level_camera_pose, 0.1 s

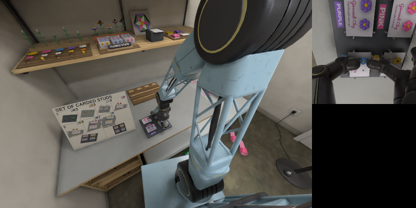R 38 687 459, -3 100 6, -45 -7 89, 12, tips 0 -20 156, 30 110 168, 0 15 159, -30 113 167. Base. Camera 1496, 0 72 69, 100 0 0
R510672365497600506455493589012t500500500i500500500m500500500r500500500 B500500500

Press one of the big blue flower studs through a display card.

R510672365497600506455493589000t500501501i500501499m500496500r500503498
